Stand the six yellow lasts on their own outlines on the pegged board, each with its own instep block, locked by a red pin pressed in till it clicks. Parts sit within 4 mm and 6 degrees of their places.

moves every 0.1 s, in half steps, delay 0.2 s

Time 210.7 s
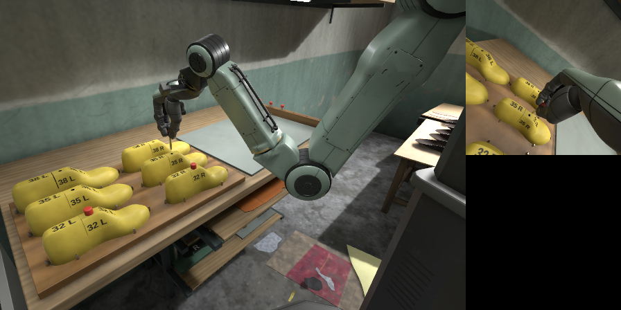C529 R454569414491599510431487571003t520545648i531565650m508569650r487551568e541578377

R500520500
R498524501
R498526501
R500530500
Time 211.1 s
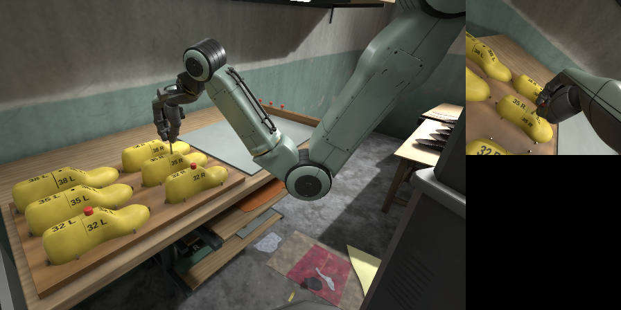C529 R453573414493599509431489571003t520545648i531565650m508569650r487551568e542579376

R500532500
R500532500
R502530499
R502528499
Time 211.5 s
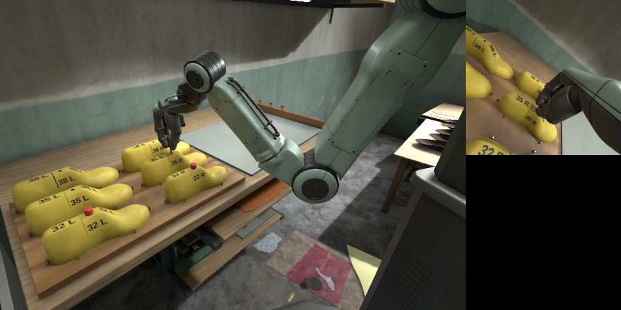C529 R453578414493599509431489571003t520545648i531565650m508569650r487551568e546580375

hold
hold
hold
R500502500499500498500t500516494i498492497m499490495
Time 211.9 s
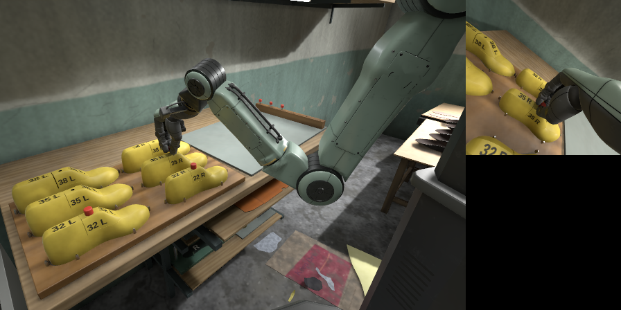C529 R453581414493599509431489571003t520545648i531565650m508569650r487551568e548580375

R500500500t500505498i499497499m500496498
Rt500499500i500501500m501500500
R500496500m500501500
R500480500i500501500m500501500
